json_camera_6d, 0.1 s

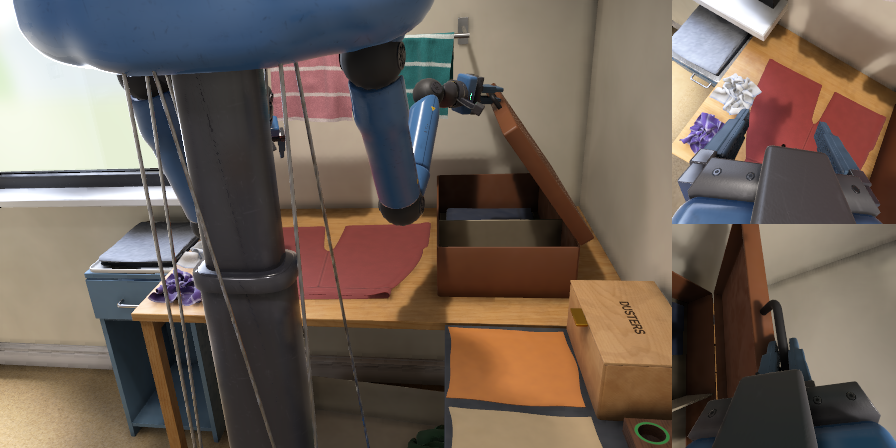R 420 -342 1527, 87 -10 48, 12 -90 -41, 17. L -200 -190 1573, -5 51 86, 98 -14 14, 94. Base. Camera 1516, -8 -92 -38
{"right": {"position": [0.420, -0.342, 1.527], "rotation": [-0.474, -0.414, 0.777, 0.118, -0.904, -0.410], "gripper": 0.017}, "left": {"position": [-0.200, -0.190, 1.573], "rotation": [-0.195, -0.846, 0.496, 0.980, -0.141, 0.143], "gripper": 0.094}, "base": [0.000, 0.000, 0.000]}

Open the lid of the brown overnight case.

{"right": {"position": [0.428, -0.342, 1.524], "rotation": [-0.474, -0.415, 0.777, 0.120, -0.904, -0.410], "gripper": 0.015}, "left": {"position": [-0.199, -0.191, 1.572], "rotation": [-0.194, -0.847, 0.495, 0.980, -0.141, 0.143], "gripper": 0.094}, "base": [0.000, 0.000, 0.000]}
